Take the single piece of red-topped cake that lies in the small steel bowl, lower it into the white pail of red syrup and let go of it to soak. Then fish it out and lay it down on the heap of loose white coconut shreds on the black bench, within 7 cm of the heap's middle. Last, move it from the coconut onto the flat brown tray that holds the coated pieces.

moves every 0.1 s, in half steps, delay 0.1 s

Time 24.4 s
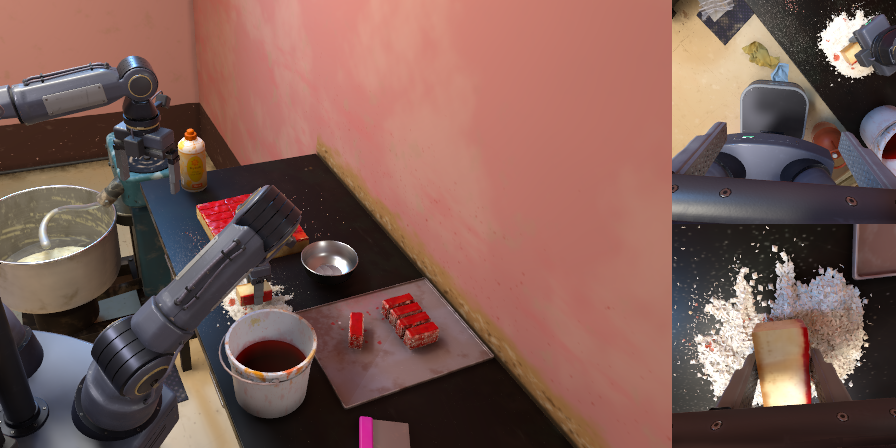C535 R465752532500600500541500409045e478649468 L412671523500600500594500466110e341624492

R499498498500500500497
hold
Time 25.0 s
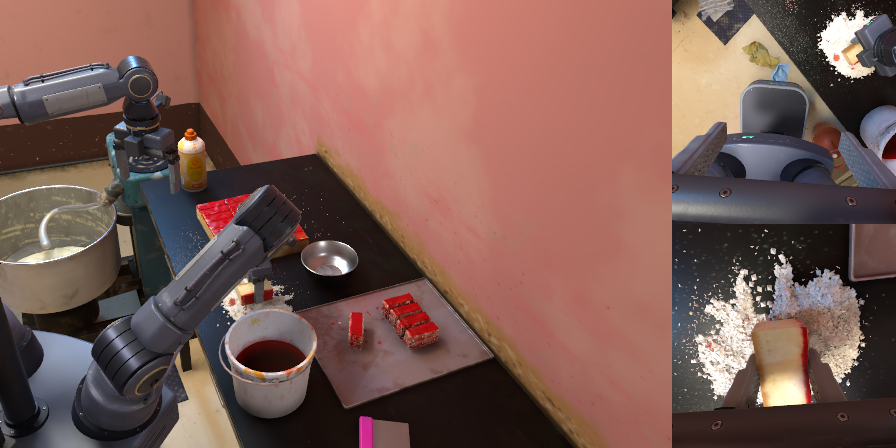C535 R465751532500600500541500409042e478649468 L412671523500600500594500466110e341624492

R549436483e503482455
R571448477e505486454
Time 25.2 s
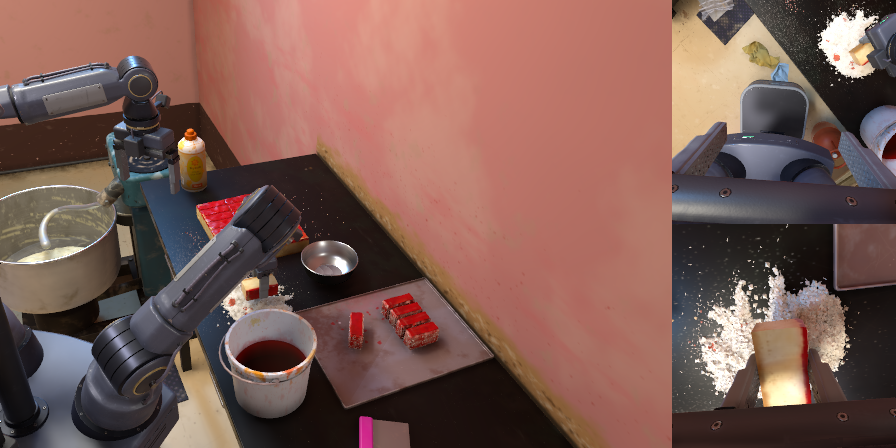C535 R470745530500600500541500409042e478647464 L412671523500600500594500466110e341623492

R589468472500498500500e512496460
R599490468e520506468
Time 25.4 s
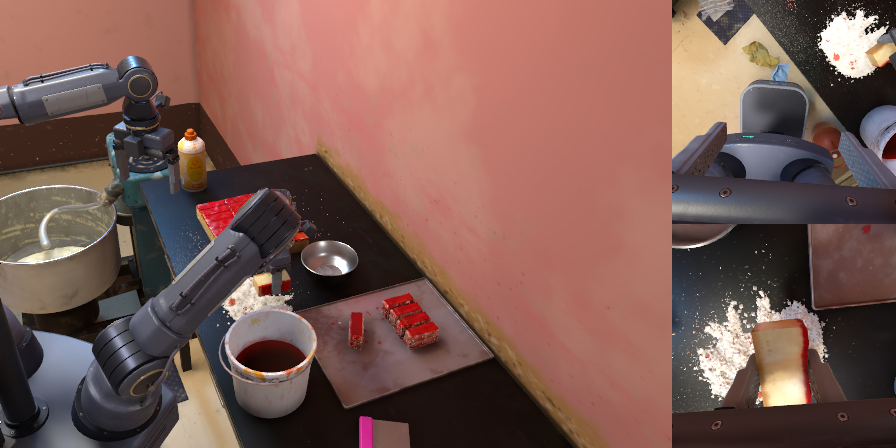C535 R479740527500600501541501409042e478645459 L412671523500600500594500466110e341624492

R599506466e522514475
R595510467501498498500e522518481
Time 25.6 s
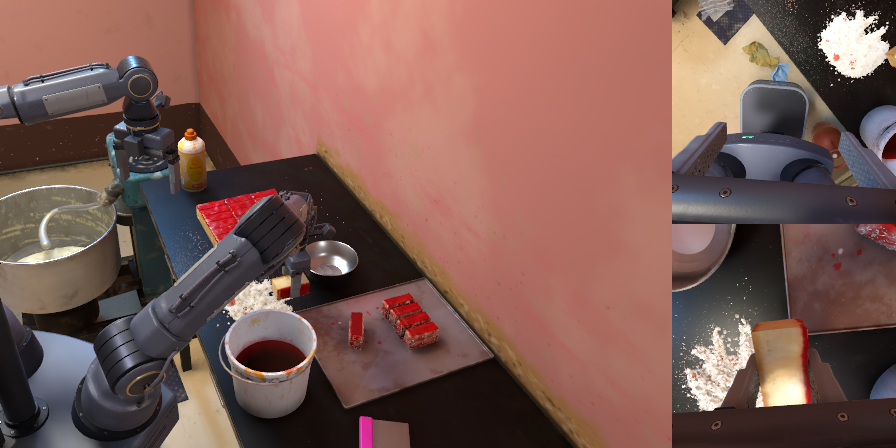C535 R490739524500600500542500409042e480646455 L412671523500600500594500466110e341624492

R588508469
R562504478
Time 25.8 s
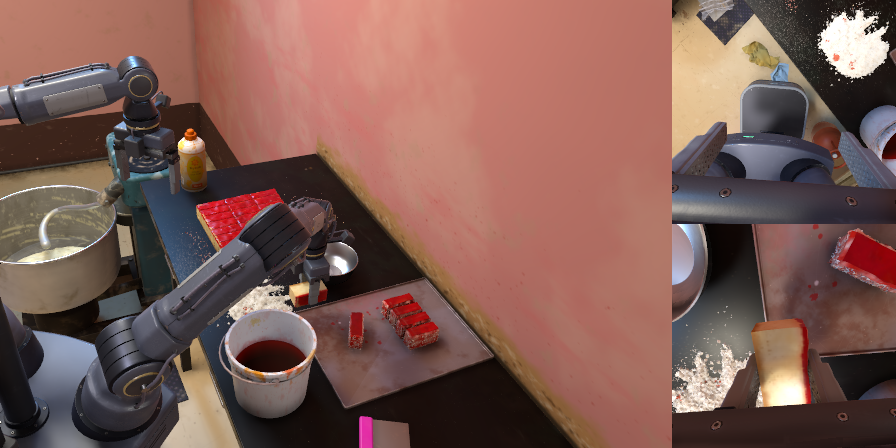C535 R501741520500600501542500409042e483647452 L412671523500600500594500466110e341624492

R535502487498500499500
R516500494
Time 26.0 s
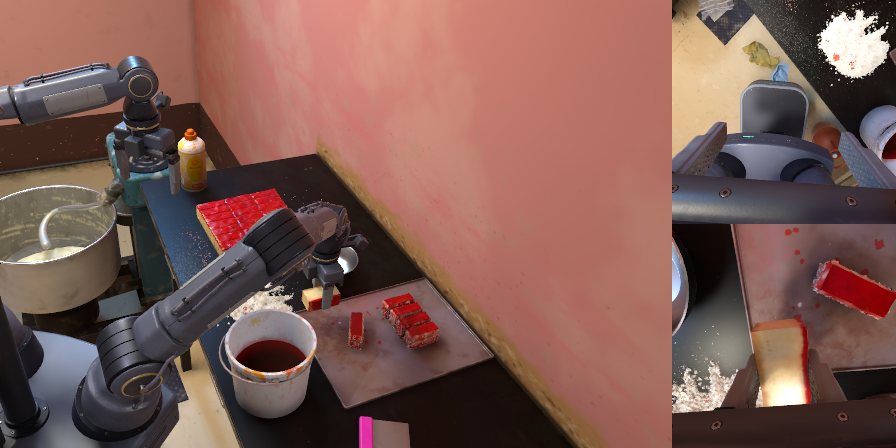C535 R507741518500600500542500409042e484649451 L412671523500600500594500466110e341624492

hold
hold
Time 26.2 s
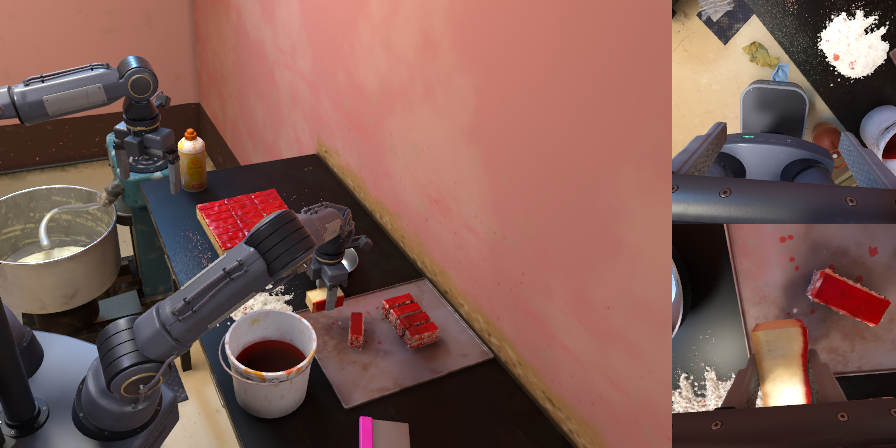C535 R508742518500600500542500409042e485649451 L412671523500600500594500466110e341624492

hold
hold
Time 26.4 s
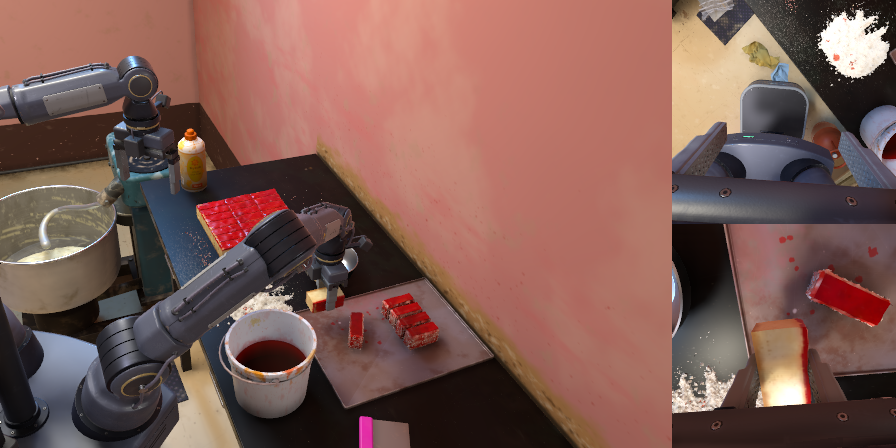C535 R508742518500600500542500409042e485650451 L412671523500600500594500466110e341624492

hold
R496496501
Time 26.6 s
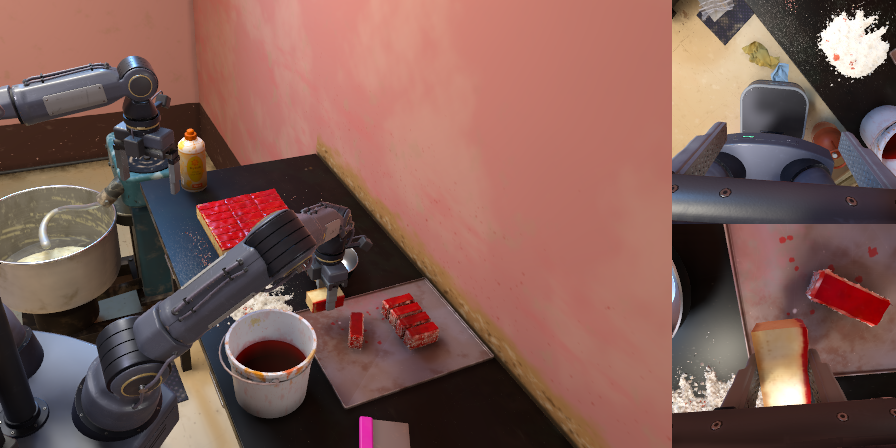C535 R508742518500600500542500409042e485649451 L412671523500600500594500466110e341624492

hold
hold
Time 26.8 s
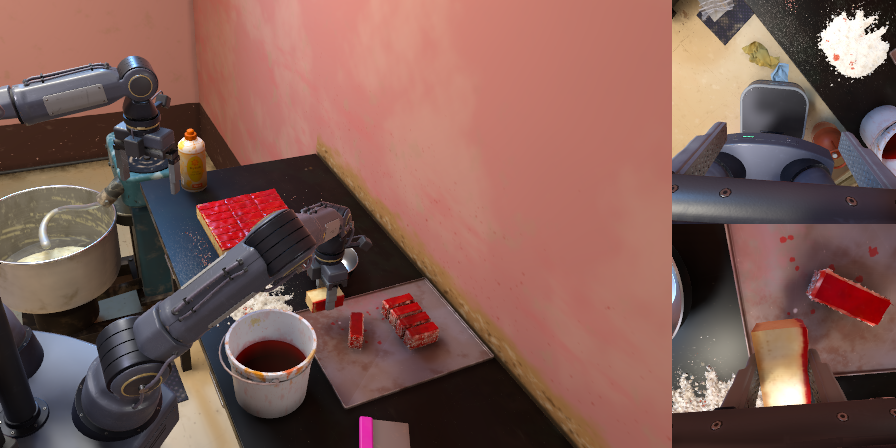C535 R508741518500600500542500409042e485649451 L412671523500600500594500466110e341624492

hold
R499506498
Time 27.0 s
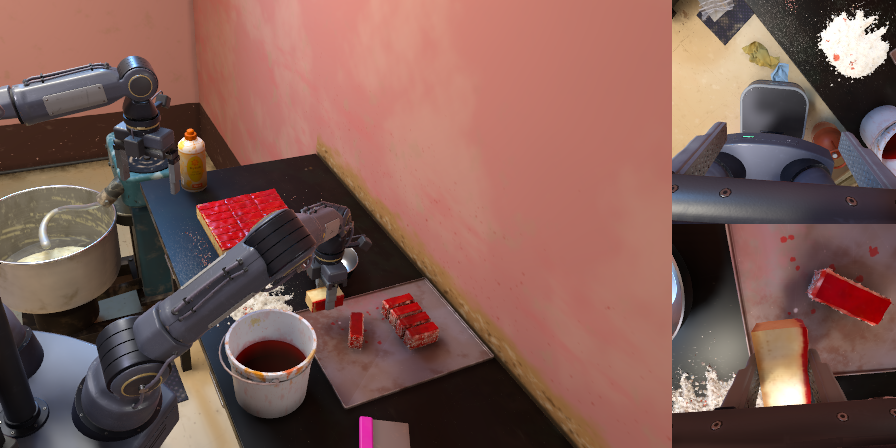C535 R508741518500600500542500409042e485649451 L412671523500600500594500466110e341624492

R499518498
R499532498
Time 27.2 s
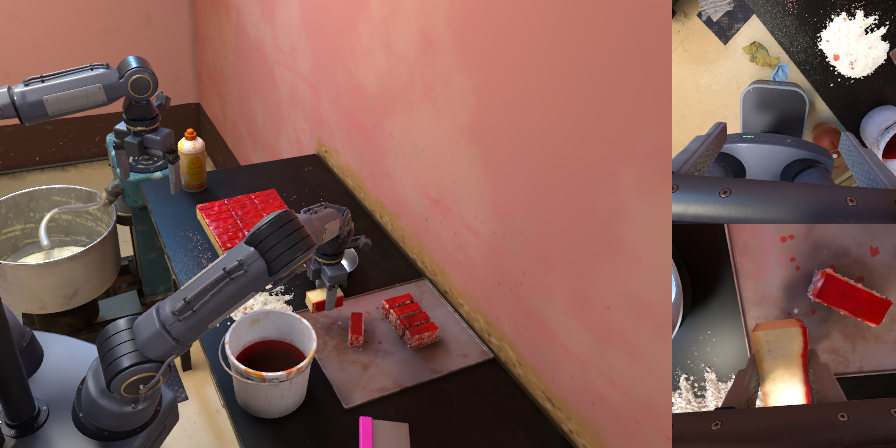C535 R508743518500600500542500409042e485650451 L412671523500600500594500466110e341624492

R498540499502498501500
R498540499
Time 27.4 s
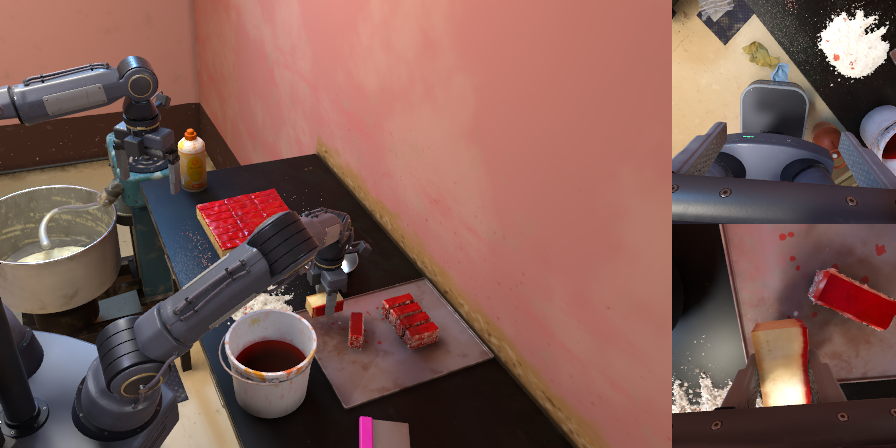C535 R508747518500600500543500409042e486651452 L412671523500600500594500466110e341624492

R498534499
R497526497
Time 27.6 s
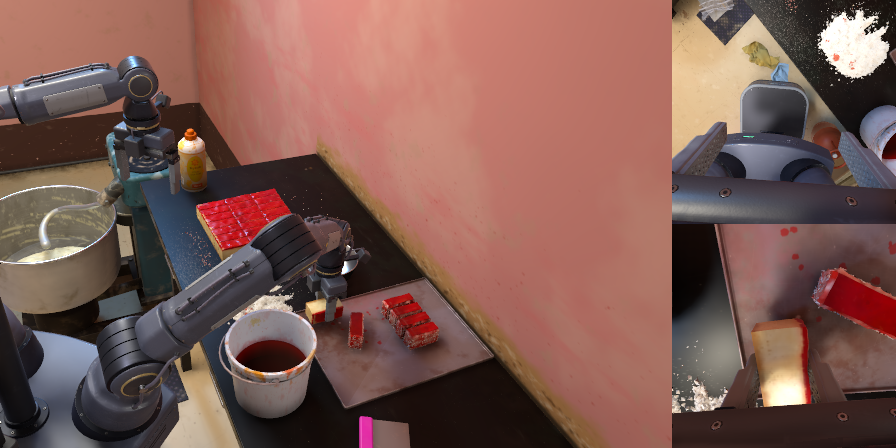C535 R508751518500600500543500410042e487653453 L412671523500600500594500466110e341624492

R499518498500500500521
R498508499
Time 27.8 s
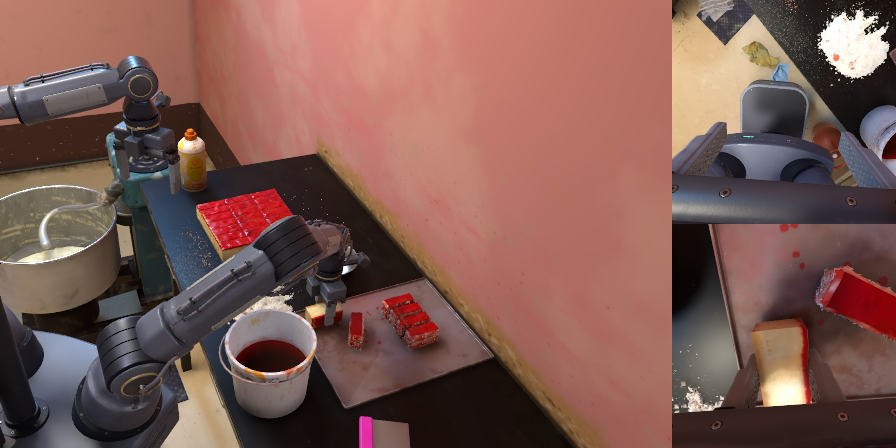C535 R508754518500600500543500410042e488654454 L412671523500600500594500466110e341624492

hold
hold
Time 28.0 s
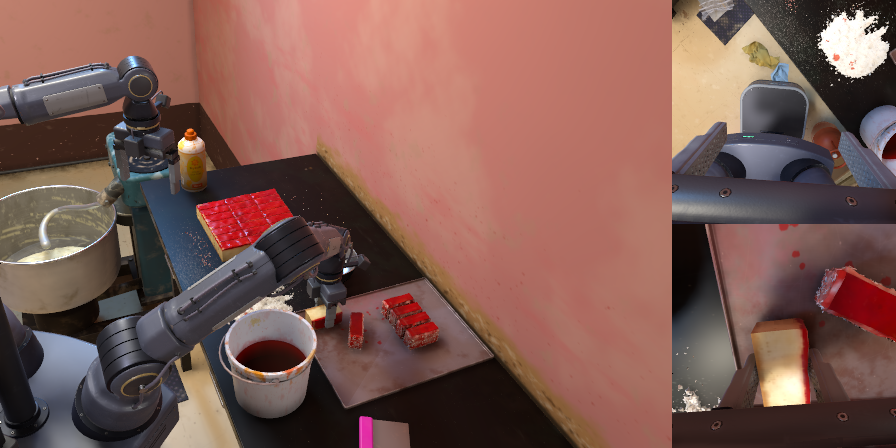C535 R508755518500600500543500410045e489655454 L412671523500600500594500466110e341624492

hold
hold
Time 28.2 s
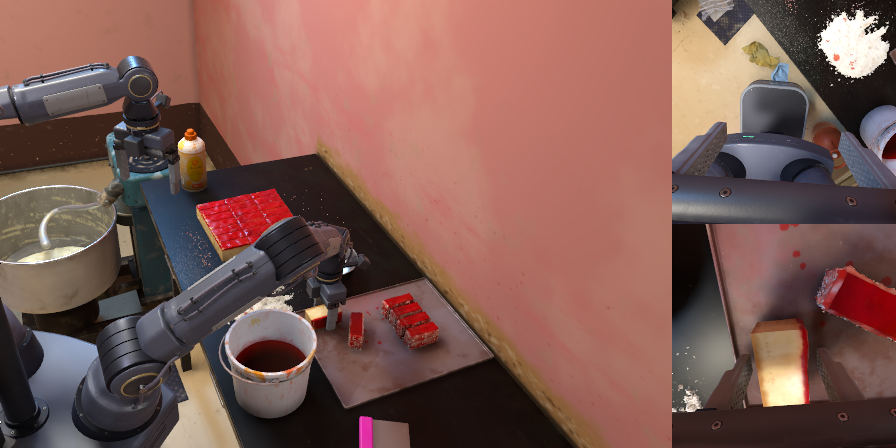C535 R508755518500600500543500410063e489655454 L412671523500600500594500466110e341624492

hold
hold
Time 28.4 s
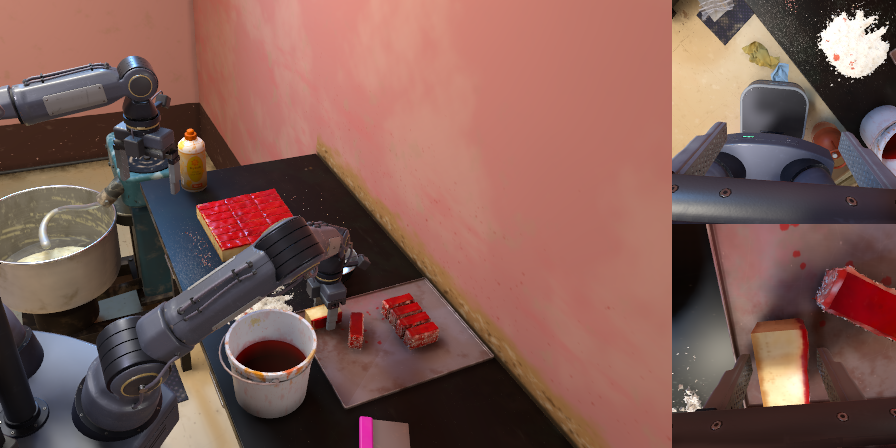C535 R508755518500600500543500410063e489655454 L412671523500600500594500466110e341624492

R498486499
R496470499
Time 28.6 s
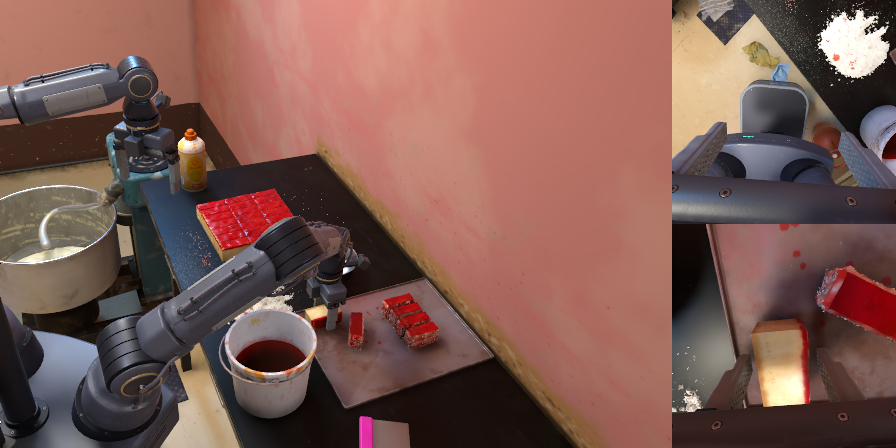C535 R508755518500600500543500410063e489655454 L412671523500600500594500466110e341624492

R496446499e490480485
R499426498e485474481
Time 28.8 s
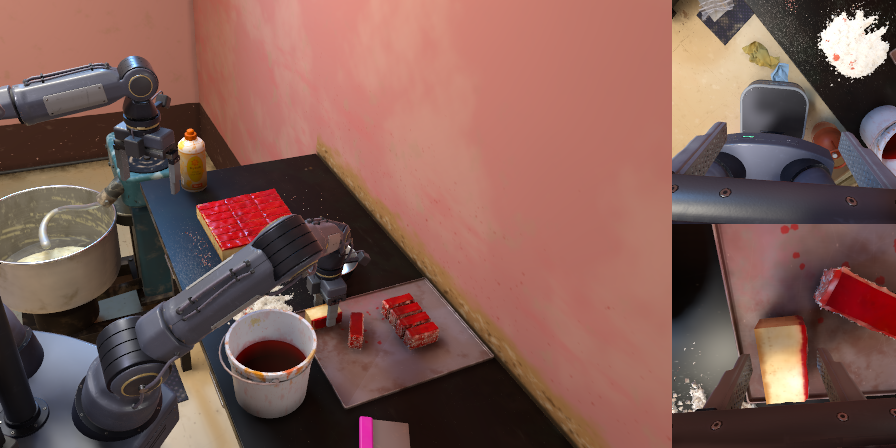C535 R508751518500600500543501410063e488653453 L412671523500600500594500466110e341624492

R499408498e478468481
R496402499499502498500e475468485
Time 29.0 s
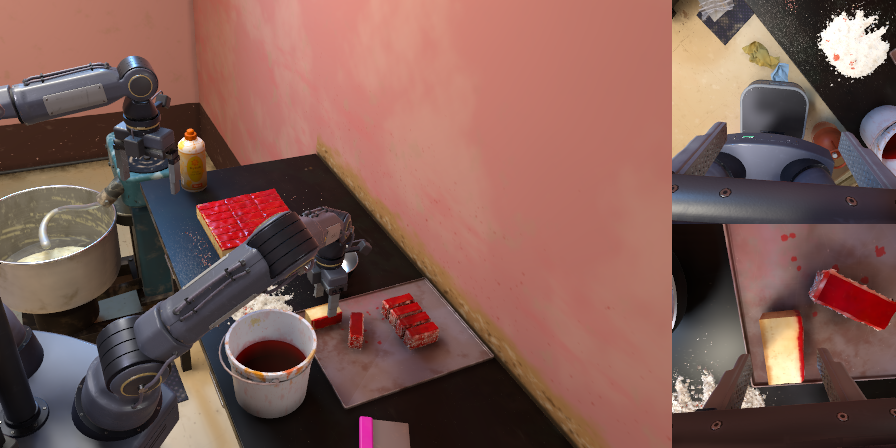C535 R508742518500600501543501410063e486650451 L412671523500600500594500466110e341624492

R496404499
R496418499
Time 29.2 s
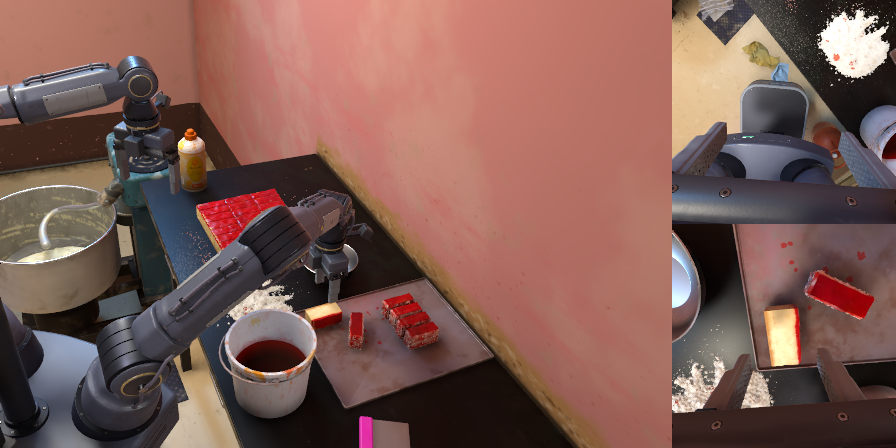C535 R508731518501600500542500409063e483646449 L412671523500600500594500466110e341624492

R498438499
R498462499
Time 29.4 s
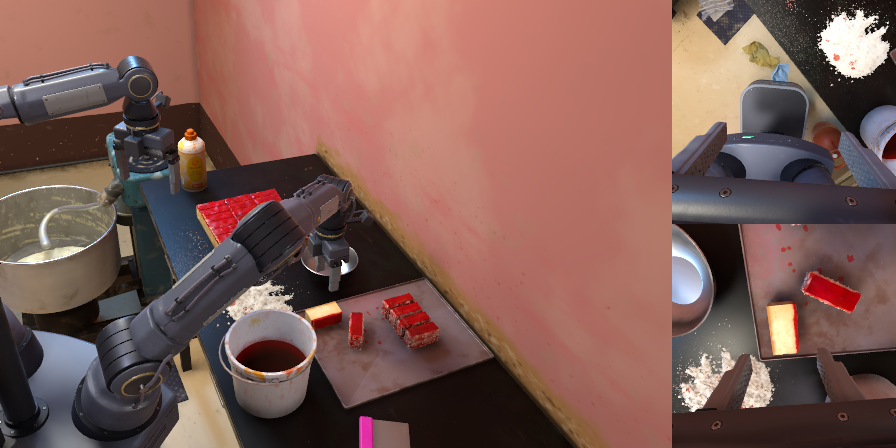C535 R508723518501600500543500409063e480644448 L412671523500600500594500466110e341624492

R498482499
hold
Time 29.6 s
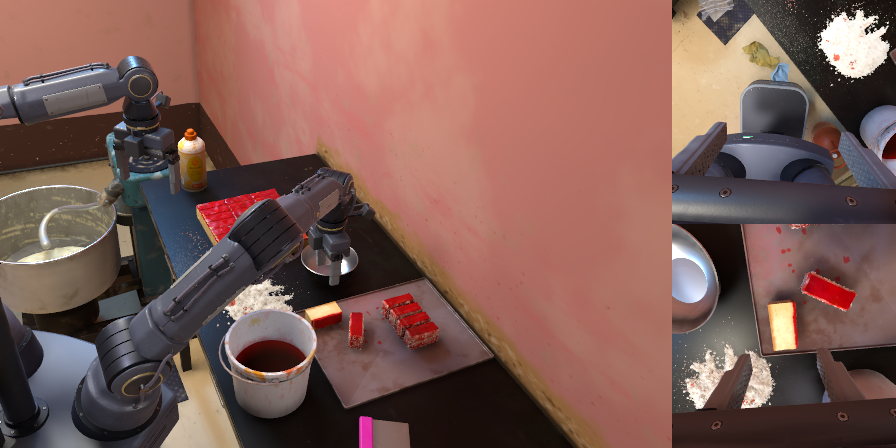C535 R508720518501600500542500409063e479643447 L412671523500600500594500466110e341624492

hold
hold
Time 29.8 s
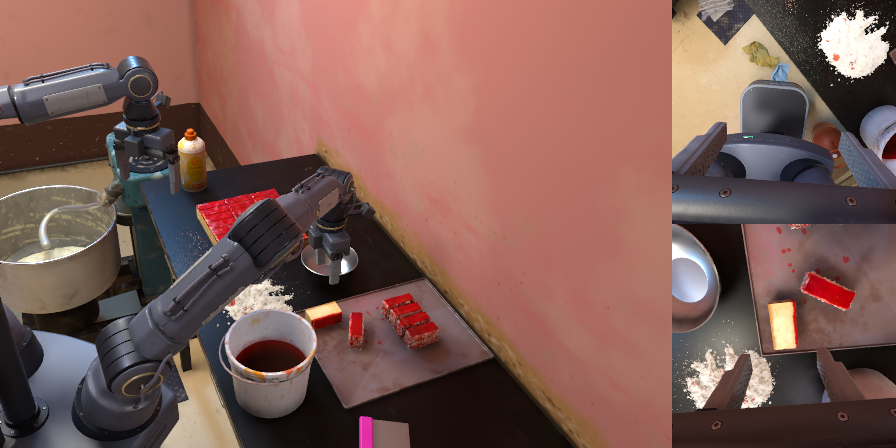C535 R508720518501600500542500409063e479642447 L412671523500600500594500466110e341624492

hold
hold
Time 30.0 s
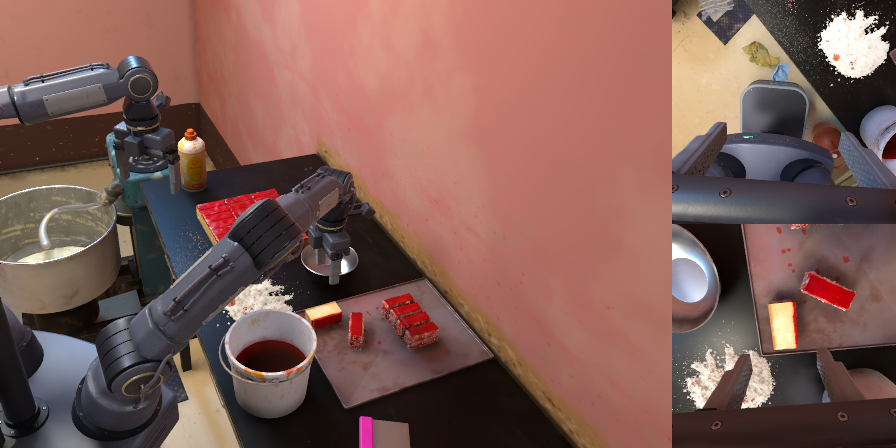C535 R508720518501600500542500409063e479642447 L412671523500600500594500466110e341624492

hold
hold
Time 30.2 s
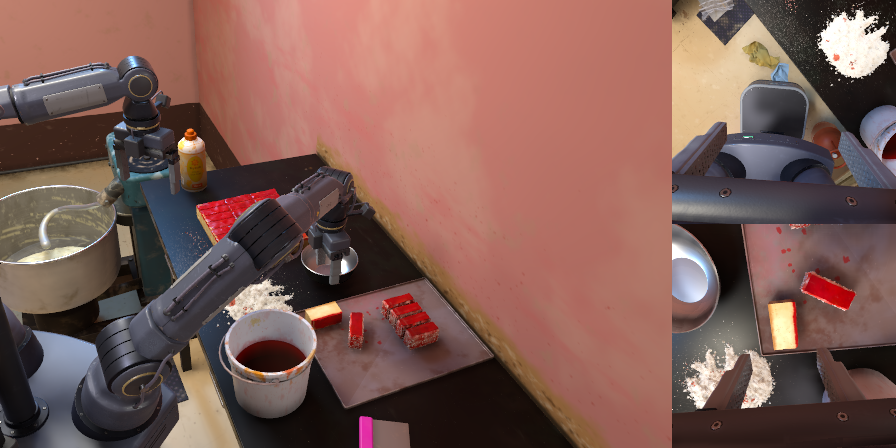C535 R508720518501600500542500409063e479642447 L412671523500600500594500466110e341624492

hold
hold
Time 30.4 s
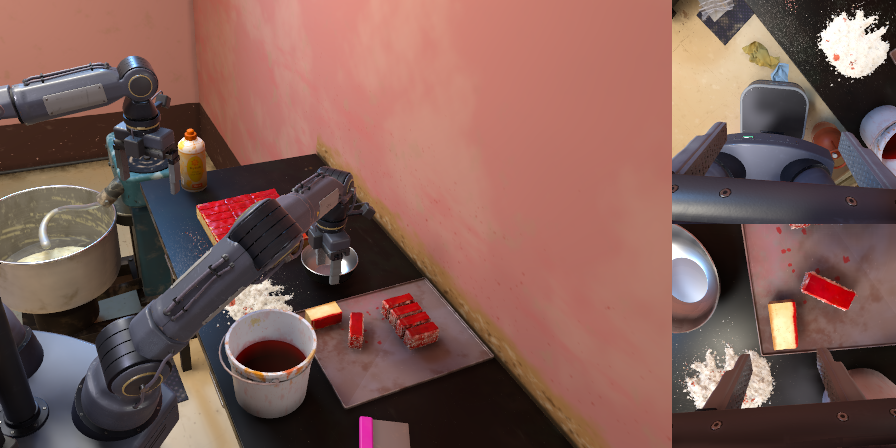C535 R508720518501600500542500409063e479642447 L412671523500600500594500466110e341624492

hold
hold
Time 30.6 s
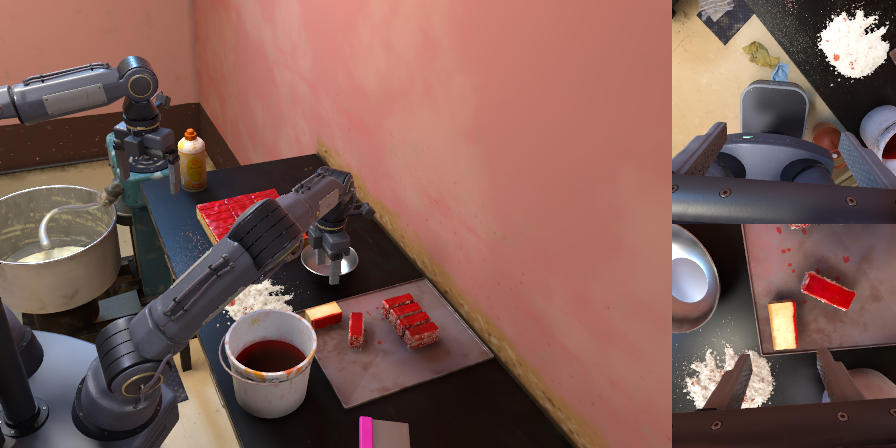C535 R508720518501600500542500409063e479642447 L412671523500600500594500466110e341624492

hold
hold
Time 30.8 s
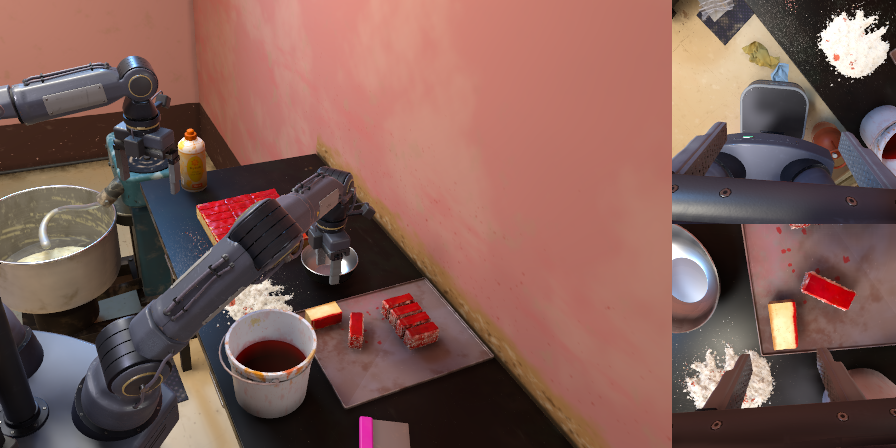C535 R508720518501600500542500409063e479642447 L412671523500600500594500466110e341624492

hold
hold
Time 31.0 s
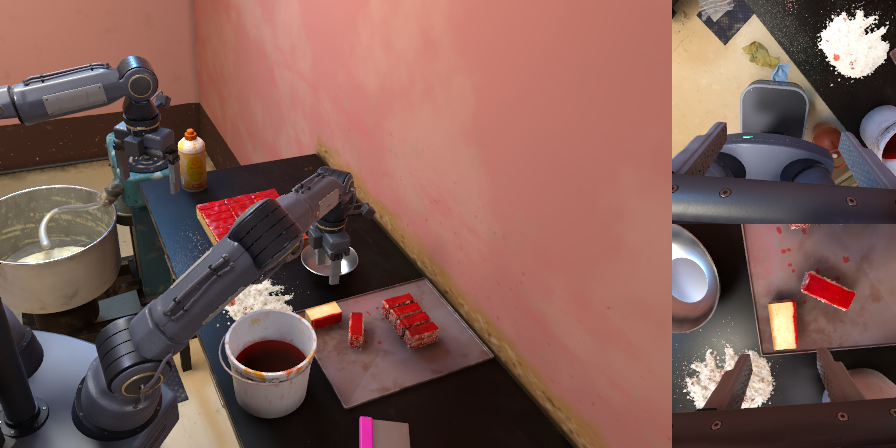C535 R508720518501600500542500409063e479642447 L412671523500600500594500466110e341624492

hold
hold
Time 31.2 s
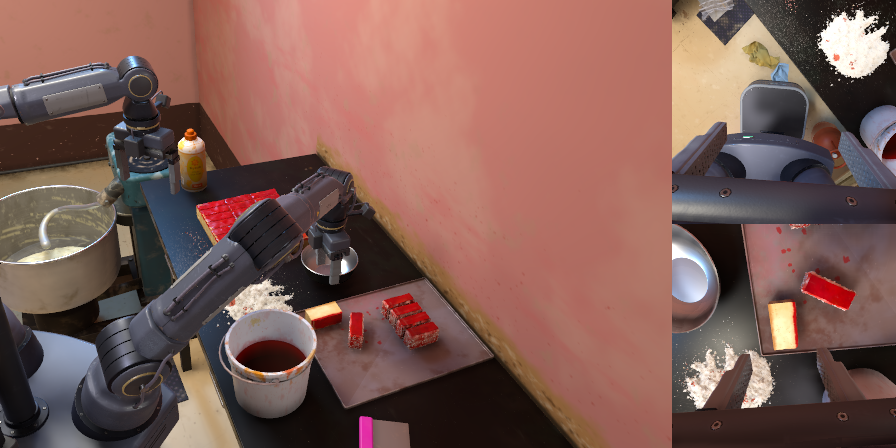C535 R508720518501600500542500409063e479642447 L412671523500600500594500466110e341624492

done
